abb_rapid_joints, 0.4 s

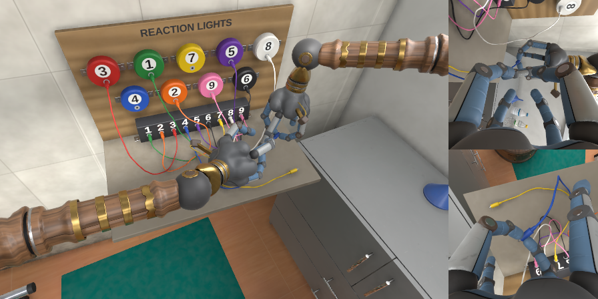R joints 45 97 -103 97 106 -73 16, 686 -218 159, -10 16 -98, 85 53 0, 7, tips 0 -13 162, 124 0 174, 0 13 162, -117 0 177. L joints 49 80 -109 132 7 -31 -65, 610 -93 238, 51 -79 -34, 73 18 66, 55, tips 0 37 179, 37 0 179, 0 -37 179, -37 0 179. Torso joints 392. Base. Camera 169 184 821, 60 -24 -77, -33 -94 4
T_ROB_R: MoveAbsJ [45.5,96.9,-103.1,97.1,105.5,-73.4,15.8], vmax, fine, tool0;
T_ROB_R: g_MoveTo 6.6;
T_ROB_R: Set_thumb [0.0,-12.9,162.2];
T_ROB_R: Set_index [123.8,0.3,174.3];
T_ROB_R: Set_middle [0.3,13.3,162.3];
T_ROB_R: Set_ring [-117.0,0.2,176.6];
T_ROB_L: MoveAbsJ [49.4,79.7,-109.1,132.5,6.5,-31.0,-65.1], vmax, fine, tool0;
T_ROB_L: g_MoveTo 54.6;
T_ROB_L: Set_thumb [0.0,37.0,179.2];
T_ROB_L: Set_index [37.1,0.0,178.7];
T_ROB_L: Set_middle [-0.2,-37.2,179.0];
T_ROB_L: Set_ring [-37.2,-0.2,178.7];
Set_torso [392.4];
Set_base [0.0,0.0,0.0];

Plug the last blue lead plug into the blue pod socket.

T_ROB_R: MoveAbsJ [45.0,96.8,-102.8,96.7,105.5,-73.7,15.2], vmax, fine, tool0;
T_ROB_R: g_MoveTo 0.0;
T_ROB_R: Set_thumb [0.0,-5.8,157.1];
T_ROB_R: Set_index [129.0,0.3,170.4];
T_ROB_R: Set_middle [0.3,1.8,154.3];
T_ROB_R: Set_ring [-115.6,0.2,177.4];
T_ROB_L: g_MoveTo 54.7;
T_ROB_L: Set_thumb [0.0,36.3,179.1];
T_ROB_L: Set_index [37.2,0.0,178.7];
T_ROB_L: Set_middle [-0.2,-37.3,178.9];
T_ROB_L: Set_ring [-37.3,-0.2,178.7];
Set_base [-0.1,0.0,0.0];
